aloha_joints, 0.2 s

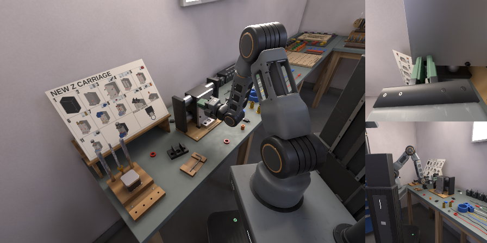R joints 80 35 134 -32 -80 -97, 238 -445 172, 67 -75 -1, -17 -14 -97, 9. Torso joints 479. Base. Camera 337 301 637, 0 -80 -61, -100 6 -8
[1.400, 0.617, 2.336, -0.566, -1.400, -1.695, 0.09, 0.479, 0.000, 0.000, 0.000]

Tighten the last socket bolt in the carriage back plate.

[1.402, 0.615, 2.335, -0.571, -1.400, -1.412, 0.00, 0.480, 0.000, 0.000, 0.000]
